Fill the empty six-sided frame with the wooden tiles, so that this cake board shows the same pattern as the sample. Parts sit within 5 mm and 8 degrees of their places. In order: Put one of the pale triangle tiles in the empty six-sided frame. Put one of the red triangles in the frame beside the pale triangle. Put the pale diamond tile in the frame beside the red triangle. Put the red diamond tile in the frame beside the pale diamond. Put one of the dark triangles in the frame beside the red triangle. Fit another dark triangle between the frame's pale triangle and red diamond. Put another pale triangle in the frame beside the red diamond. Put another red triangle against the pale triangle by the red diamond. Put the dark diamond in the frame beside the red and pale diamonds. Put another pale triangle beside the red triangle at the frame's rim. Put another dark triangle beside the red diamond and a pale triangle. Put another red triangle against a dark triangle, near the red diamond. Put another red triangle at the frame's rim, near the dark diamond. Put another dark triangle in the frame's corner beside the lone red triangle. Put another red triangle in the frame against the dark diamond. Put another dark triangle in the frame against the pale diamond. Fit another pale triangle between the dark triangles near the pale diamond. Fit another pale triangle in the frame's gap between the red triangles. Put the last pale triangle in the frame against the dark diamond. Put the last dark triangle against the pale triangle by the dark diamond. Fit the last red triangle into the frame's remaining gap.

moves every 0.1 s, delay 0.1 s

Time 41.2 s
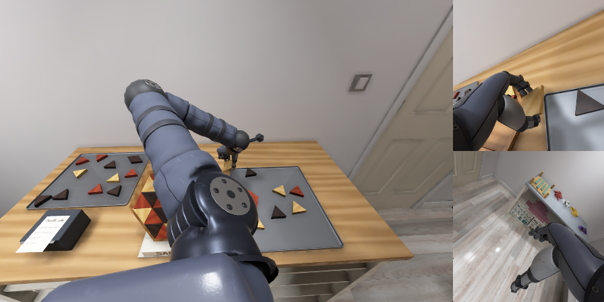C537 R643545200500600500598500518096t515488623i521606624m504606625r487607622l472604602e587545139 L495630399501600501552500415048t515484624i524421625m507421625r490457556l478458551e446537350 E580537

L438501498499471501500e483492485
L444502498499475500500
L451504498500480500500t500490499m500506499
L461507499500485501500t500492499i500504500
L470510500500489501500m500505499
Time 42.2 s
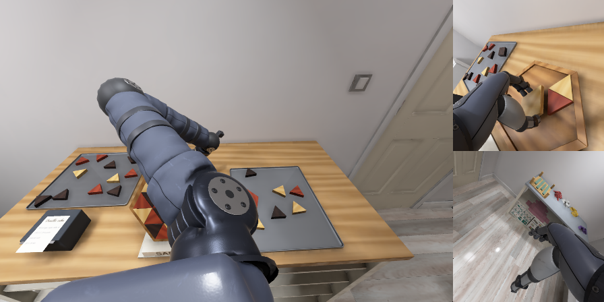C537 R642545200500600500598500518096t515488623i521606624m504606625r487607622l472604602e587545139 L462637397500600500587500450048t515484624i523421626m506422625r490457557l479458552e439535344 E580537

Lt500489498i500504499m500505499
Lr500500499l500499499
L501500500
L501501500500501501500t500490499
L501507500t501489499i500505500m500506499r500499499
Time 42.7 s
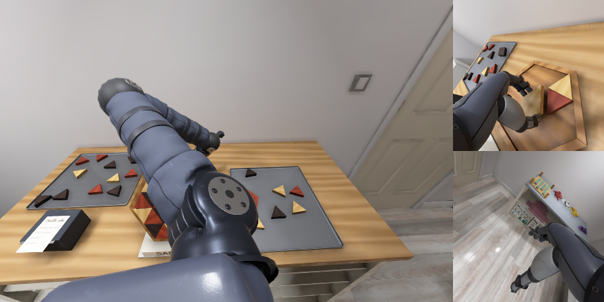C537 R642545200500600500598500518096t515488623i521606624m504606625r487607622l472604602e587545139 L462637397500600500586500449047t515484624i524421625m506422625r490457557l478458551e439535344 E580537

L501512500500501500500
L500513501
L500510501t500490499
L500506500t500491499i499504499m500505499
L500503499t500492499i499503499
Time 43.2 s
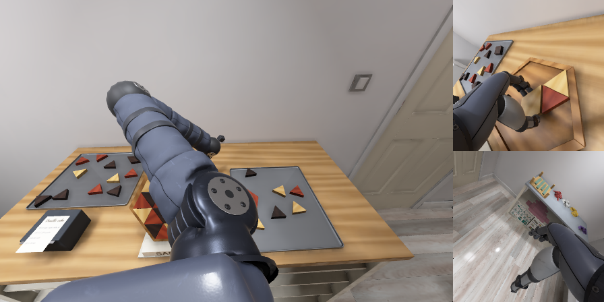C537 R642545200500600500598500518096t515488623i521606624m504606625r487607622l472604602e587545139 L462642397500600500586500449047t515484624i524422625m507422625r490457556l478458551e441537347 E580537

Lt500493499m500504499r500501500
L501501500i500503500r500501501l500501501
L502501500t501490499i500504500m500506499
Lt501488499i500505500
Lm500507499r499499499l500500499
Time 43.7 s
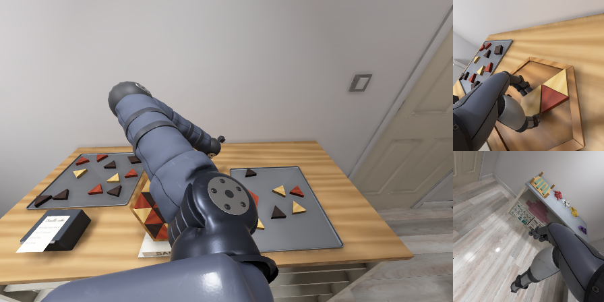C537 R643545201500600500598500518096t515488623i521606624m504606625r487607622l472604602e587545140 L463643398500600500586500449047t515483624i524421625m507421625r490457557l478459552e442537347 E580537

Li499506500l500499499
hold
Lt501491499i499505499m499506499
Lt501494499i500504499m500504499
Lt500498500i500501500m500502500
L500501501t500501500i500499500m500499500
Lt500502500i500498500m500498500
L500498500t500503500i500497500m500497500
L500490500500501500500t500504500i500495500m500496500e494498494
L501482500500504500500t500508500i500494500m500494500r500502503l500501501
L512476497500515500500t500506500i500496500m500496500r500501503l501503504
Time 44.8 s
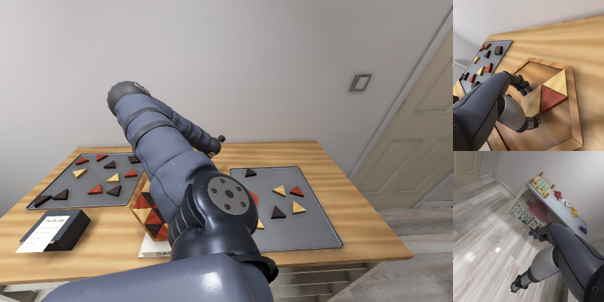C537 R642545200500600500598500518096t515488623i521606624m504606625r487607622l472604602e587545139 L463640397500600500585500448056t515487625i523416625m507417625r489457556l478458551e440536345 E580537

L524474494500527500500r501502506l501502506
L533481492500534500500l501501503
L536490491500536500500l500500502
L535496490500536500500r500500502l500500502e496494493
L533499489500536500500r500500502e495496494
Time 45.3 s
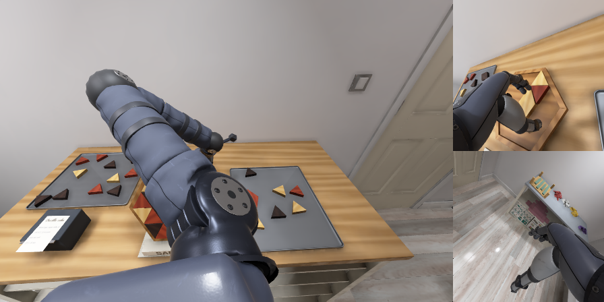C537 R642545201500600500598500518096t515488623i521606624m504606625r487607622l472604602e587545140 L477630394499600500546500411064t515492624i523413625m507414625r490459562l478460556e437529340 E580537

L531500488500536499500
L529500487500536499500r500500502l501500502
L527500486500536500500
L527500485500537500500
L525500485500537499500
